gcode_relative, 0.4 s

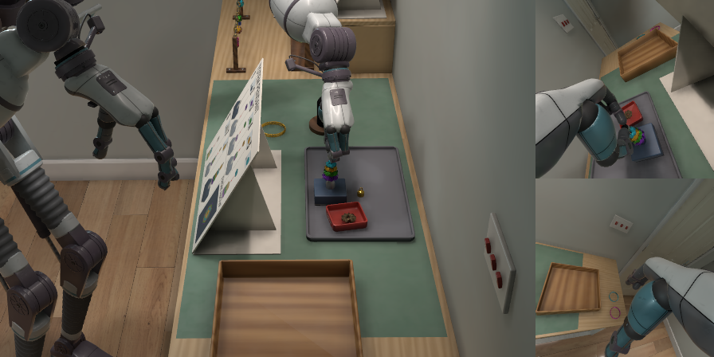R 729 -329 420, 0 0 -100, 100 0 0, 119, tips 21 -14 152, 30 130 154, 6 130 155. L 790 262 120, 0 0 -100, -66 75 0, 1, tips 24 -41 134, 27 -70 136, 9 -55 82. Base. Camera 1518 -1173 1150, -44 70 -56, 85 52 -2

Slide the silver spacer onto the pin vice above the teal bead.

T2 G91 G1 X0.0 Y0.0 Z-9.0 A0.0 B0.0 C0.0 S0.1
